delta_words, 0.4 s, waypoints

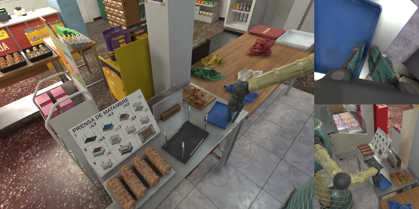R 410 839 729, 0 100 0, 80 0 -60, 22. Base. Camera 1722, -5 69 73, 100 8 0

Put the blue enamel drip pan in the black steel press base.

R up 2 tipaway 0 close 22 B500500500
